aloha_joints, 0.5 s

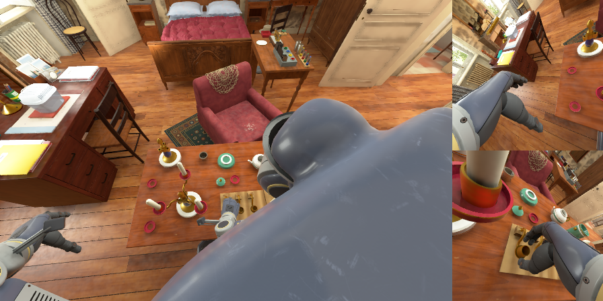R joints -23 -32 -24 94 -50 -78 116, 185 -160 81, 0 0 -100, 58 -81 0, 40, tips 15 19 124, 24 74 126, 6 74 126, -10 40 66, -22 39 59. L joints 35 16 -26 126 12 -103 -1, 420 240 385, 0 0 -100, -100 0 0, 96, tips 15 12 123, 21 -106 124, 4 -106 125, -13 -107 122, -28 -104 102. Torso joints 803. Base. Head -45 57. Camera 81 -49 871, 38 -38 -84, -71 -71 0
[0.614, 0.279, -0.460, 2.202, 0.207, -1.800, -0.014, 1.00, 0.015, 0.012, 0.123, 0.021, -0.106, 0.124, 0.004, -0.106, 0.125, -0.013, -0.107, 0.122, -0.028, -0.104, 0.102, -0.410, -0.563, -0.414, 1.639, -0.879, -1.356, 2.033, 0.42, 0.015, 0.019, 0.124, 0.024, 0.074, 0.126, 0.006, 0.074, 0.126, -0.010, 0.040, 0.066, -0.022, 0.039, 0.059, 0.803, 0.000, 0.000, 0.000, -0.785, 1.001]

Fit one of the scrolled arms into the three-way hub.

[0.614, 0.279, -0.460, 2.202, 0.206, -1.800, -0.014, 1.00, 0.015, 0.012, 0.123, 0.021, -0.106, 0.124, 0.004, -0.106, 0.125, -0.013, -0.107, 0.122, -0.028, -0.104, 0.102, -0.405, -0.550, -0.415, 1.600, -0.879, -1.337, 2.051, 0.14, 0.016, 0.038, 0.121, 0.023, 0.062, 0.124, 0.006, 0.064, 0.123, -0.010, 0.040, 0.063, -0.021, 0.039, 0.057, 0.803, 0.000, 0.000, 0.000, -0.784, 1.001]
